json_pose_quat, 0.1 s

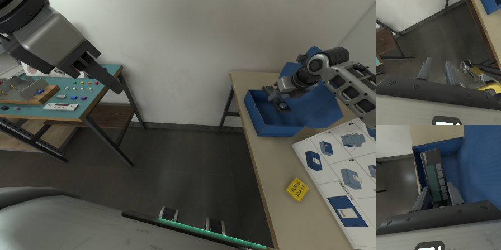R 616 -277 942, 41 4 -91, 23 -97 7, 45. L 299 210 1153, 39 -12 -91, -50 -86 -9, 33. Base. Head 12 52. Camera 114 15 1294, 61 13 -78, 20 -98 0
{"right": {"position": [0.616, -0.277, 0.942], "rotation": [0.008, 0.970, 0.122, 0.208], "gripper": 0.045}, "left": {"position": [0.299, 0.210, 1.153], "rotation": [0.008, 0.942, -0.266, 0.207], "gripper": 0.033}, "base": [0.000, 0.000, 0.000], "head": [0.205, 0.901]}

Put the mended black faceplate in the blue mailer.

{"right": {"position": [0.627, -0.281, 0.920], "rotation": [0.011, 0.972, 0.103, 0.212], "gripper": 0.036}, "head": [0.206, 0.898]}
